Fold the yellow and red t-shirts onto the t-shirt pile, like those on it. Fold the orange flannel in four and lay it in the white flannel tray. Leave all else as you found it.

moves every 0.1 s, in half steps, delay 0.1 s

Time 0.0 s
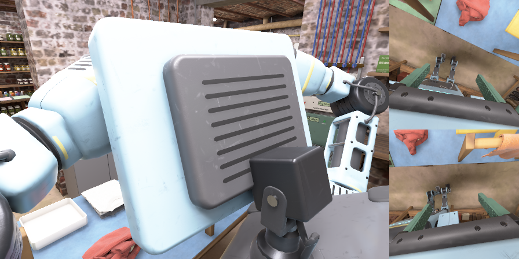C519 R529560393499600500555500583110e604528393 L482563347500600500555500583110e452535281

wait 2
B500498500
B500496499
B499494499
B499492499
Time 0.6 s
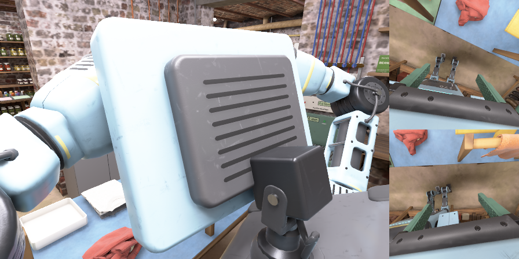C519 R531560395499600500555500583110e605528394 L483563348500600500556500583110e453535282

B499491498
B499489498
B499487498
B499485498
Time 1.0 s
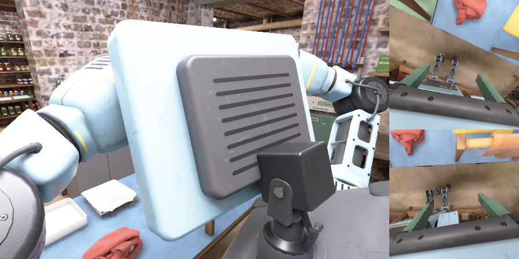C519 R534560398499600500556500583110e608528397 L486563352500600500556500583110e456535286

B499483497
B499482497
B499480496
B498479496
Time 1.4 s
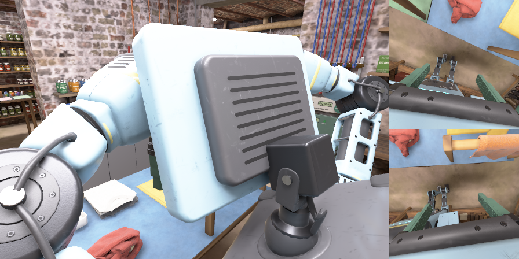C519 R539560404499600500556500583110e613528401 L491563358500600500557500582110e459535292

B498477496
B498476496
B498474496
B498472495
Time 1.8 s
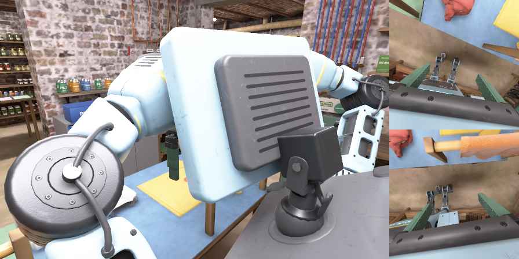C519 R547560412499600500558500582110e620528409 L498563367500600500558500582110e466535301

B498471495
B498470495
B497469495
B497468494
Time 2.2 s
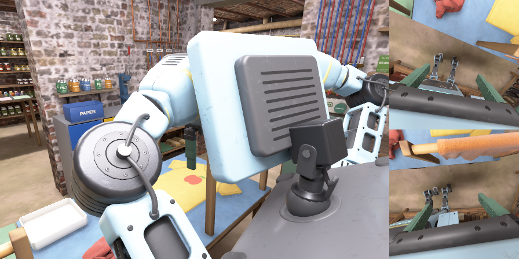C519 R558560424499600500559500581110e633528420 L509563380500600500559500581110e476535315

B497467494
B498466494
B497464494
B497464494
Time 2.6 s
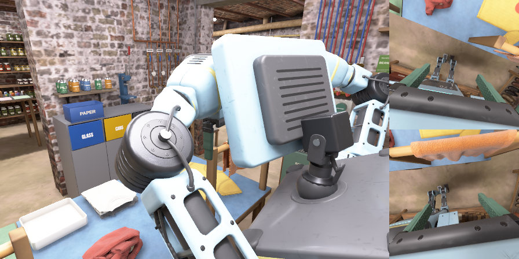C519 R569560434499600500560500580110e641528428 L518563391500600500561500580110e483535325

B497463494
B497463494
B497462493
B497462493
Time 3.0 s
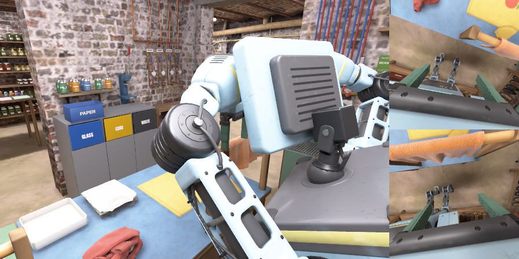C519 R582560447499600500562500579110e654528439 L531563404500600500562500578110e494535339

B497461493
B497460494
B497460494
B497460493
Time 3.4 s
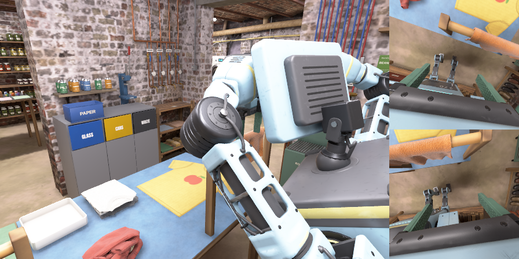C519 R596560460499600500563500577110e668528451 L544563419500600500564500577110e506535354

B497460493
B496460493
B496460493
B497460493
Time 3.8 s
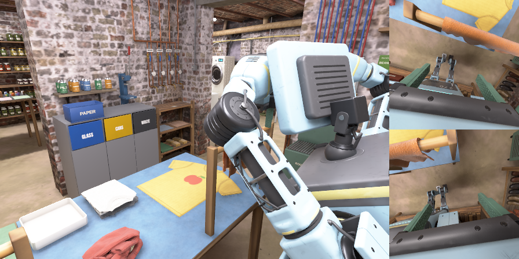C519 R611560473499600500565500576110e683528462 L558563433500600500565500576110e519535369

B497460493
B497461493
B497462494
B497462494
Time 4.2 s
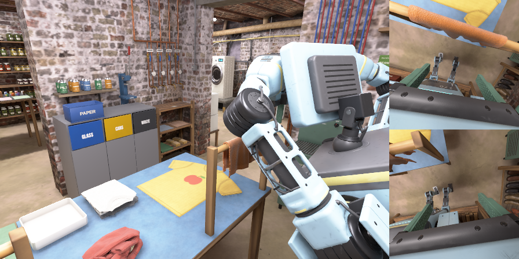C519 R627560487499600500567500574110e701528476 L574563448500600500567500574110e534535387

B497462493
B497463493
B497464494
B497464494
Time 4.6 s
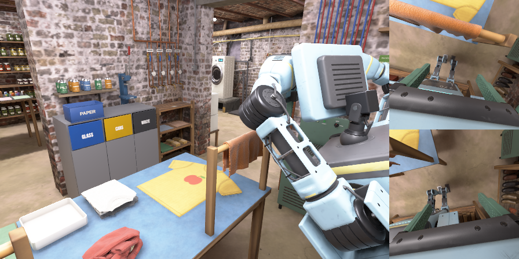C519 R642560499499600500568500573110e715529486 L587563461500600500569500573110e547535401

B497466494
B497467494
B498468495
B498469495
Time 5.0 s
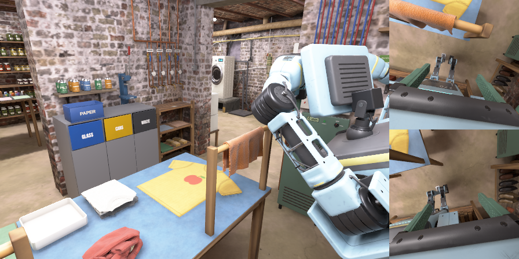C519 R655560509499600500570500572110e727528495 L599563472500600500570500572110e558535413

B498470495
B498471495
B498472495
B498474495
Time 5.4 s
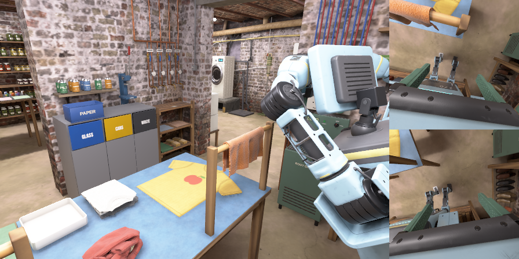C519 R665560517499600500571500571110e736528501 L609563480500600500571500571110e565535420

B498476496
B498477496
B498479497
B498480497
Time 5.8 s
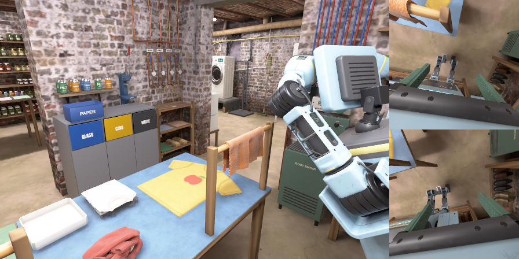C519 R674560524499600500571500570110e745528507 L618563488500600500572500570110e574535429

B498482497
B499483497
B499485497
B499487498
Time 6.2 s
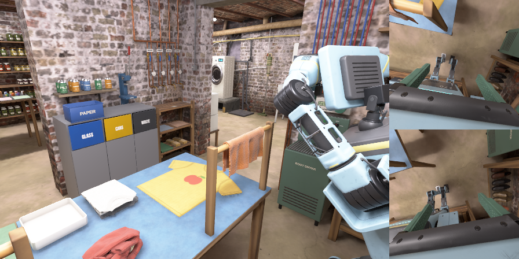C519 R682560529499600500572500569110e754528512 L625563494500600500572500569110e582535436

B499489498
B499490498
B500492499
B500495499
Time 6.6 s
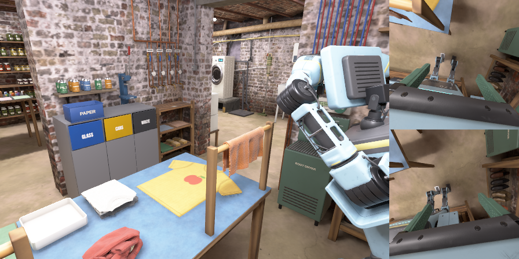C519 R686560532499600500573500569110e758529515 L629563497500600500573500569110e585535440

B500496499
hold
hold
hold
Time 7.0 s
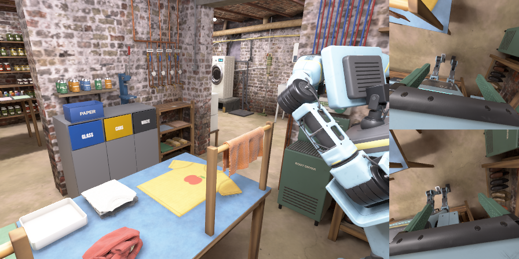C519 R687560533499600500573500569110e759529515 L630563498500600500573500568110e586535440

hold
B500498503
B501491512
B502483522
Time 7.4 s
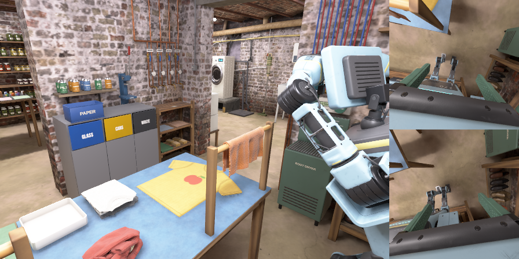C519 R686560533499600500572500569110e759528516 L630563498500600500572500569110e586535440

B502479528
B502480526
B501486517
hold
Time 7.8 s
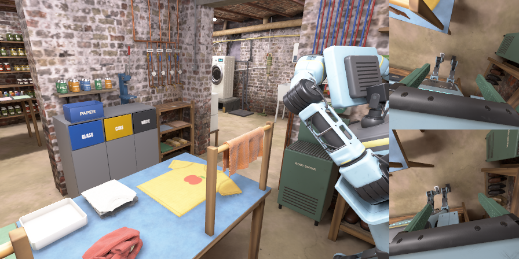C519 R684561541499600500566501575110e757528529 L630563501500600500567500575110e591535439

B500500501
B500500501
B500498503
B500497505
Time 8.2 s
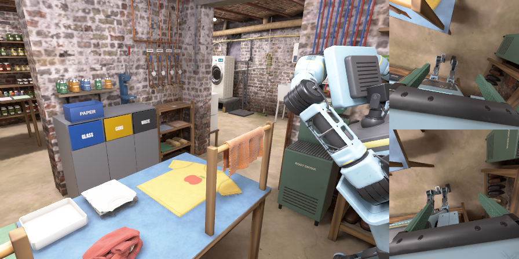C519 R683560540499600500566500575110e757528529 L629563500500600500566500575110e591535439

B501496506
B501495507
B500494508
B500493509
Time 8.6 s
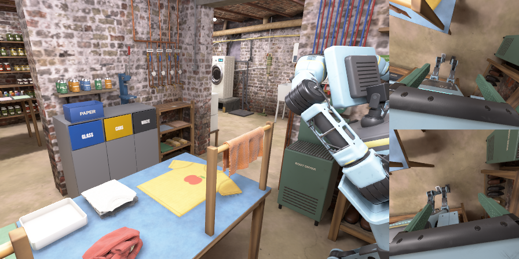C519 R682560542499600500565500576110e756528532 L629563501500600500565500576110e592535439

B501492510
B501492510
B501491511
B501491512
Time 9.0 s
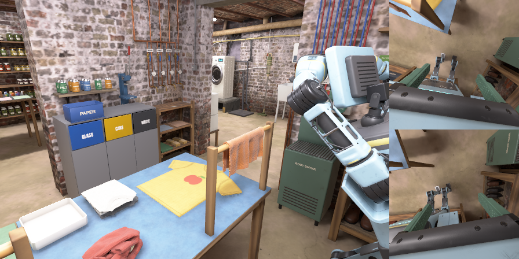C519 R680560545499600500562500579110e754528538 L629563502500600500562500578110e594535439

B501490513
B501490513
B501490514
B501490514
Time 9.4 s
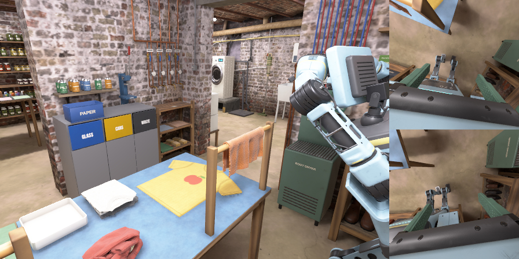C519 R679560548499600500559500581110e753528544 L629563503500600500559500581110e596535438

B501490514
B501489514
B501489514
B500490513
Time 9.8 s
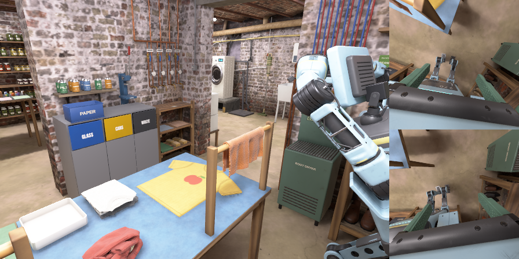C519 R676560551499600500555500584110e750528551 L629563504500600500555500583110e599535438

B500490513
B501490513
B501490513
B501491512
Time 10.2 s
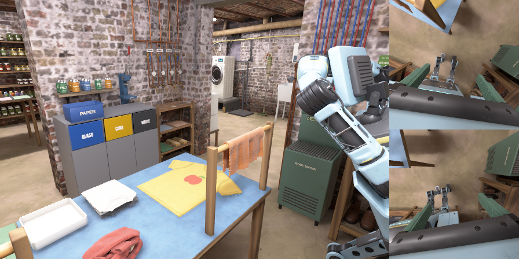C519 R674560554499600500552500585110e749528555 L629563505500600500552500585110e601535438

B501492512
B501492511
B501492510
B501493509
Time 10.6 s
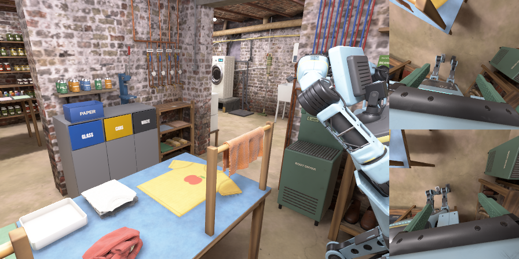C519 R672560556499600500549500587110e746528560 L628563506500600500549500587110e603535438

B500494508
B500495507
B500496506
B500497505
